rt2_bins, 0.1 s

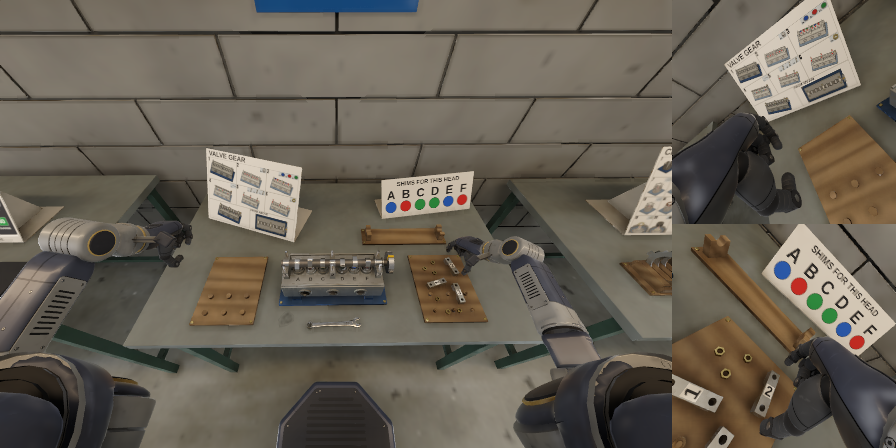R 535 -423 63, 0 0 -100, 97 24 0, 55, tips 15 -1 125, 15 94 126, 6 44 74, -10 40 66, -21 39 60. L 447 402 243, 0 0 -100, -100 -1 0, 20, tips 17 -22 106, 17 -72 108, 6 -43 74, -10 -40 66, -22 -39 60. Base. Head 0 49. Camera 111 0 743, 66 0 -75, 0 -100 0

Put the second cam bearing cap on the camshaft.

0 129 128 121 128 128 128 109 128 128 128 128 128 128 128 128 128 128 128 128 128 128 128 128 128 128 128 128 128 200 128 128 128 128 128 128 128 128 128 128 128 128 128 128 128 128 128 128 128 128
